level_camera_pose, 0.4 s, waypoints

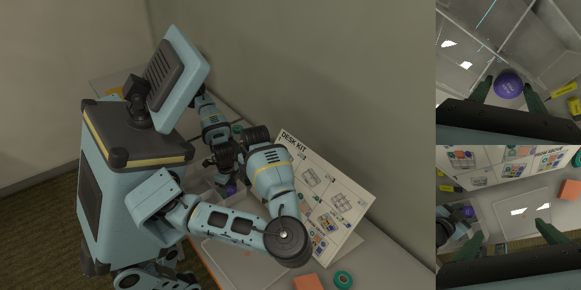R 69 776 692, -1 100 0, 53 0 -85, 110. L -13 975 861, 6 100 -3, 55 -1 84, 65. Base. Camera 1012, -4 65 76, 100 6 0
R517694423499600500553500415110 L497744465506600497555499584065 B500500500

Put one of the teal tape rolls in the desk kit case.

R517694423500600500553500415110 L497731468506600497555499584080
